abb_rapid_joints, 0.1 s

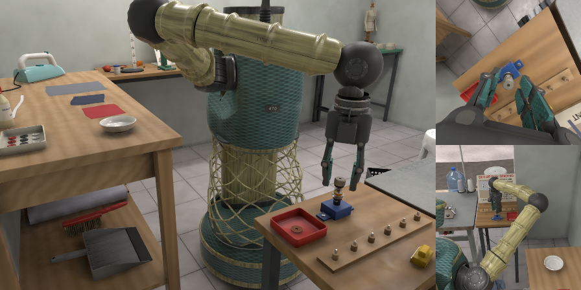R joints 118 25 65 90 -64 -79 -90, 790 -35 94, 0 0 -100, 54 84 0, 40. Torso joints 405. Base. Camera 1363 -382 420, -92 13 -38, 15 99 -1
MoveAbsJ [118.0,25.2,64.7,90.5,-64.3,-78.6,-90.0], vmax, fine, tool0;
g_MoveTo 40.4;
Set_torso [404.6];
Set_base [0.0,0.0,0.0];

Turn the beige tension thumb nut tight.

MoveAbsJ [115.9,26.0,67.8,90.7,-66.6,-80.6,-115.7], vmax, fine, tool0;
